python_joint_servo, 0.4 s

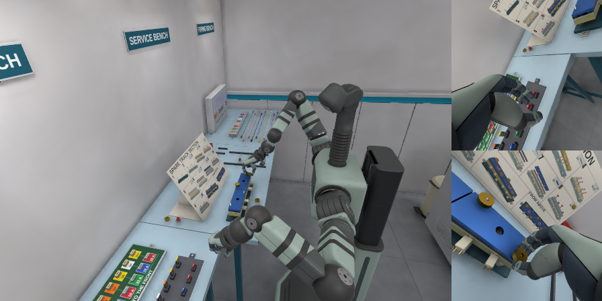R joints 151 29 33 136 49 12 9, 440 -199 87, 0 0 -100, 99 -16 -1, 17, tips 12 24 104, 20 54 105, 5 53 105, -9 36 47. L joints 146 84 63 112 78 -14 -83, 428 372 152, 0 0 -100, -90 43 0, 24, tips 13 -21 104, 19 -57 105, 5 -57 105, -8 -34 55. Torso joints 672. Base. Camera 234 893 842, 26 -84 -48, -96 -26 -6
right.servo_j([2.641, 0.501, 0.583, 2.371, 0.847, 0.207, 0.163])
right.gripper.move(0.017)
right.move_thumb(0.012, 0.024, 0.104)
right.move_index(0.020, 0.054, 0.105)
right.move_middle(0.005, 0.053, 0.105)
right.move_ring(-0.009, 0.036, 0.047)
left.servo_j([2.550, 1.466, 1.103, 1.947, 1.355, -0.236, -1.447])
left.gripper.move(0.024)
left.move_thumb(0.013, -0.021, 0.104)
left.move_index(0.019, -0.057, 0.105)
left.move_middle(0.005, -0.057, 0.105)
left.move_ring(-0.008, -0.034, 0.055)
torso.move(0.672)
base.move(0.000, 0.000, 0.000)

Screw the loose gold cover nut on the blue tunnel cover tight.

right.servo_j([2.524, 0.097, 0.679, 2.139, 1.143, -0.245, 1.081])
right.gripper.move(0.003)
right.move_thumb(0.015, 0.044, 0.097)
right.move_index(0.019, 0.044, 0.102)
right.move_middle(0.005, 0.044, 0.101)
left.servo_j([2.549, 1.465, 1.102, 1.946, 1.353, -0.236, -1.447])
left.move_middle(0.005, -0.057, 0.104)
